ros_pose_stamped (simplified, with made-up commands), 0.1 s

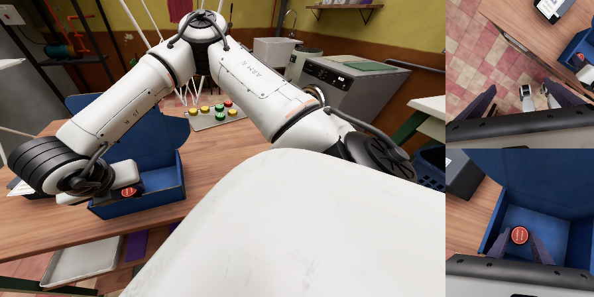R 467 -119 830, 37 -23 -90, -53 -85 0, 51. L 441 155 1001, 0 0 -100, 0 -100 0, 128. Base. Head -57 43. Camera 115 -70 1214, 40 -61 -68, -84 -54 0
right_pose: {position: {x: 0.4670, y: -0.1187, z: 0.8300}, orientation: {x: 0.936, y: -0.271, z: 0.214, w: 0.062}}
right_gripper: {position: 0.0506}
left_pose: {position: {x: 0.4409, y: 0.1546, z: 1.0007}, orientation: {x: 1.000, y: 0.001, z: 0.000, w: 0.000}}
left_gripper: {position: 0.1280}
base: {forward: 0.0000, left: 0.0000, turn_left: 0.000}
head: {pan: -0.999, tilt: 0.751}

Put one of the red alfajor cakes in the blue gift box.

right_pose: {position: {x: 0.4670, y: -0.1187, z: 0.8250}, orientation: {x: 0.936, y: -0.271, z: 0.214, w: 0.061}}
right_gripper: {position: 0.0656}
left_pose: {position: {x: 0.4408, y: 0.1547, z: 1.0007}, orientation: {x: 1.000, y: 0.001, z: 0.000, w: 0.000}}
